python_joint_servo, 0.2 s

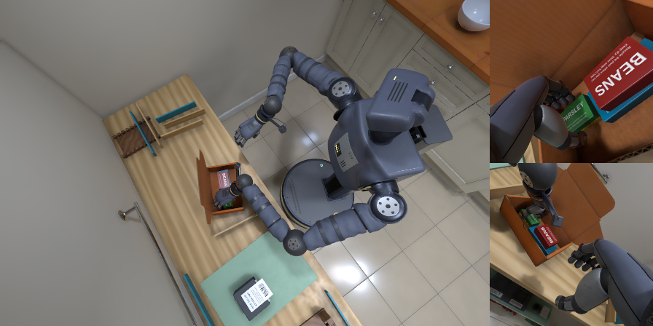R joints 56 64 -56 135 49 -71 41, 468 -191 993, 16 -2 -99, 89 43 14, 60, tips 15 9 125, 21 84 126, 4 84 126, -12 84 122, -28 87 110. L joints 69 14 -86 79 31 -79 66, 625 38 842, 0 21 -98, -100 2 0, 57, tips 15 -11 125, 21 -83 125, 4 -82 126, -13 -83 122, -28 -85 109. Torso joints 689. Base. Camera 512 248 1995, -1 -31 -95, -98 18 -5
right.servo_j([0.981, 1.119, -0.976, 2.362, 0.860, -1.234, 0.721])
right.gripper.move(0.060)
right.move_thumb(0.015, 0.009, 0.125)
right.move_index(0.021, 0.084, 0.126)
right.move_middle(0.004, 0.084, 0.126)
right.move_ring(-0.012, 0.084, 0.122)
right.move_little(-0.028, 0.087, 0.110)
left.servo_j([1.199, 0.244, -1.507, 1.374, 0.546, -1.382, 1.148])
left.gripper.move(0.057)
left.move_thumb(0.015, -0.011, 0.125)
left.move_index(0.021, -0.083, 0.125)
left.move_middle(0.004, -0.082, 0.126)
left.move_ring(-0.013, -0.083, 0.122)
left.move_little(-0.028, -0.085, 0.109)
torso.move(0.689)
base.move(0.000, 0.000, 0.000)

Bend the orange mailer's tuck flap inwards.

right.servo_j([0.996, 1.093, -0.973, 2.345, 0.863, -1.250, 0.728])
right.gripper.move(0.058)
right.move_thumb(0.015, 0.011, 0.125)
right.move_index(0.021, 0.083, 0.126)
right.move_middle(0.004, 0.082, 0.126)
right.move_ring(-0.013, 0.083, 0.122)
right.move_little(-0.028, 0.086, 0.110)
left.servo_j([1.260, 0.286, -1.455, 1.468, 0.599, -1.452, 1.130])
left.gripper.move(0.054)
left.move_thumb(0.015, -0.013, 0.125)
left.move_index(0.021, -0.081, 0.125)
left.move_middle(0.004, -0.081, 0.126)
left.move_ring(-0.013, -0.081, 0.122)
left.move_little(-0.028, -0.084, 0.109)
torso.move(0.688)
